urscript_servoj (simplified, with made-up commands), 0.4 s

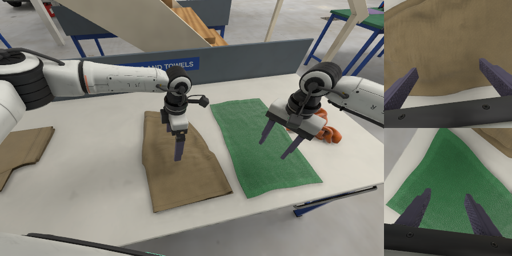R joints 79 43 -82 95 -98 91 -91, 488 -218 922, -1 0 -100, 62 78 0, 70. L joints 89 24 -103 86 -90 84 -2, 480 134 887, -6 12 -99, -90 -43 0, 128. Torso joints 400. Base. Head 9 49. Camera 147 12 1366, 65 10 -75, 15 -99 0
right: servoj([1.3713, 0.7533, -1.4333, 1.6520, -1.7050, 1.5858, -1.5805])
right: rq_move(116)
left: servoj([1.5544, 0.4219, -1.8056, 1.5033, -1.5756, 1.4642, -0.0387])
left: rq_move(0)
set_torso([0.400])
set_base([0.000, 0.000, 0.0000])
set_head([0.1515, 0.8506])

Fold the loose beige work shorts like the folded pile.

right: servoj([1.3145, 0.5229, -1.3923, 1.4328, -1.6360, 1.5237, -1.3682])
right: rq_move(122)
left: servoj([1.5639, 0.5297, -1.8366, 1.6071, -1.6026, 1.4830, -0.0796])
left: rq_move(66)
set_base([0.000, 0.000, -0.0002])
